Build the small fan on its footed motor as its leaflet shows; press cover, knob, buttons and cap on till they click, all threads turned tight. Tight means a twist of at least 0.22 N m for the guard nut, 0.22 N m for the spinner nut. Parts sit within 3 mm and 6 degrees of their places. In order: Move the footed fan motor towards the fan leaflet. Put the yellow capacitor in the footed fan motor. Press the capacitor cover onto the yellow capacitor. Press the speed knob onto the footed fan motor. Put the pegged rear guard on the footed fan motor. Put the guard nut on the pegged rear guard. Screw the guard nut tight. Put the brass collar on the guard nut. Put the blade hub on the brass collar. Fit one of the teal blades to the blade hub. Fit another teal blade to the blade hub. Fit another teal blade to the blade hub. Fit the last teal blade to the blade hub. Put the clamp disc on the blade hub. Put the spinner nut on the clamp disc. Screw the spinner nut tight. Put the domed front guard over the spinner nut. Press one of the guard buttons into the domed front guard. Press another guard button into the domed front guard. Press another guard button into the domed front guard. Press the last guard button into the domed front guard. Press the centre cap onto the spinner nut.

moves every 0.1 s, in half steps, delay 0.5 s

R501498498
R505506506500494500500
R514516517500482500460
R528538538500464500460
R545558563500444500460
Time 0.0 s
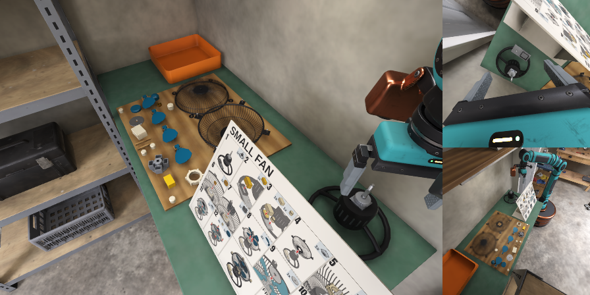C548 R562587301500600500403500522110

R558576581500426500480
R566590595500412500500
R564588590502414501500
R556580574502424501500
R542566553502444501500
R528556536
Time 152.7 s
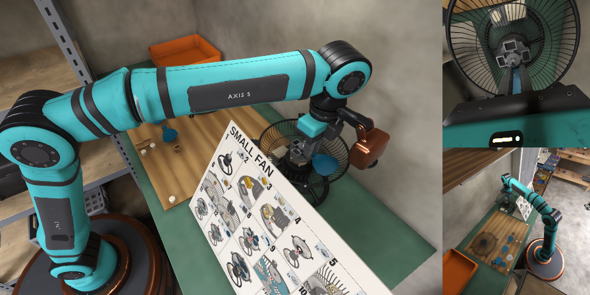C548 R554622354500600500582500557015

R496478501
R495460503
R485444514
R469442530
R443456560500502500500
R421472584
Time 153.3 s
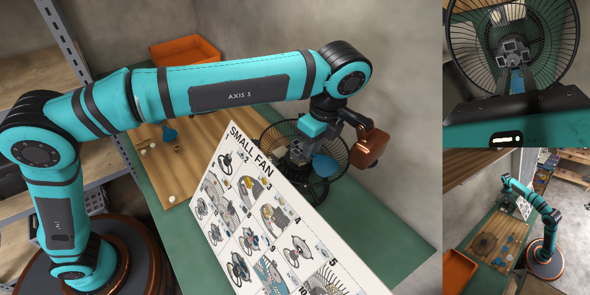C548 R554622354500600500582500557025

R398490602502502501500
R386500608502502501503
R372508604
R364516597502502501500
R357524587502502501500
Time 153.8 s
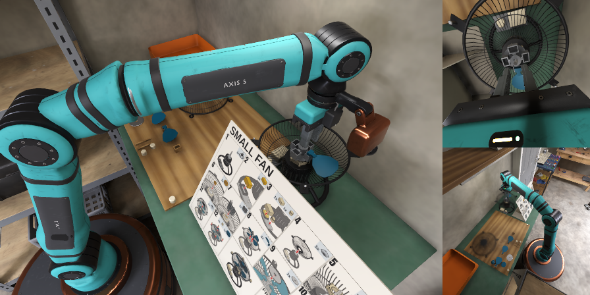C548 R551614358500600500582500557025

R354530577502504501500
R350534570
R350536563501504503500
R348538561503502503500
R349538559
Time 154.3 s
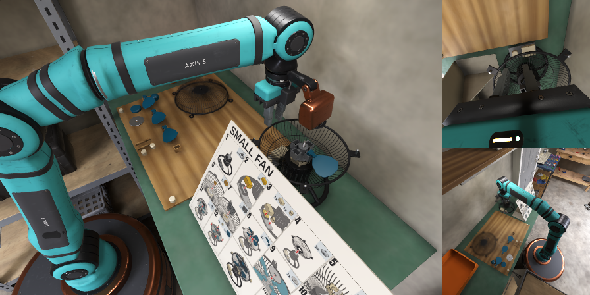C548 R529614378500600500583500556028

R347540558504502501500
R347540558
R347540558502502501500
R349540559501502503500
R349540559501502503500
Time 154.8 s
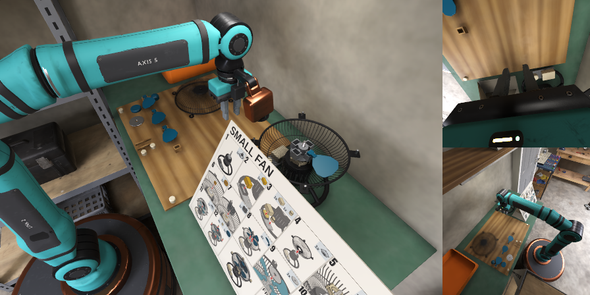C548 R501621392499600501584500554028

R349540559501504503500
R358544556
R374546548
R405548535
R438544522
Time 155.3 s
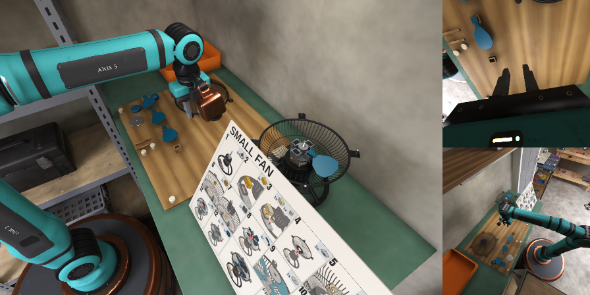C548 R471629404499600502585499553028

R469532511
hold
R496504501502500501500
hold
hold
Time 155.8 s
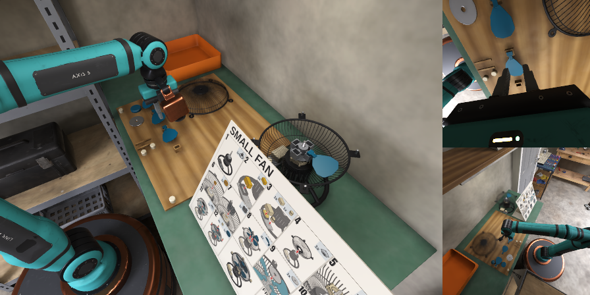C548 R445638414499600502586500551028

hold
hold
R501498498
R501498496
hold
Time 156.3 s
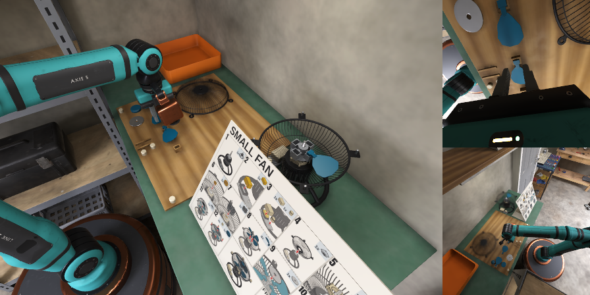C548 R442643416498600503586500551028

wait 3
R498512499
R497524501
R497544501
R497552501
R498552499500498500500
R498544499
